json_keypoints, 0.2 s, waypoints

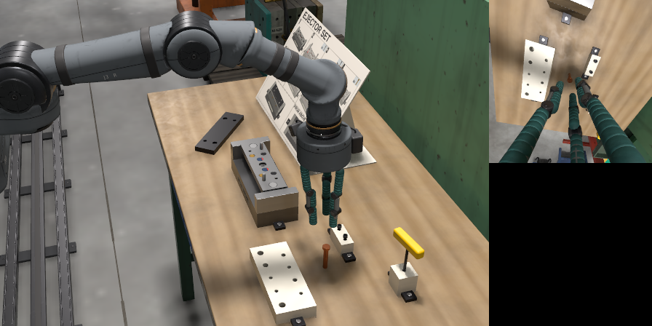R 728 -106 131, 5 0 -100, 51 86 2, 30. Base. Camera 336 -1077 966, 19 80 -56, 97 -25 -2
{"arm": {"points": [722.7, -105.0, 250.9, 715.7, -127.0, 130.5, 741.1, -84.0, 131.5]}, "base": [0.0, 0.0, 0.000]}

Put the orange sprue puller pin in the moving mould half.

{"arm": {"points": [723.8, -112.9, 221.8, 718.0, -135.3, 101.5, 743.3, -92.3, 102.6]}}
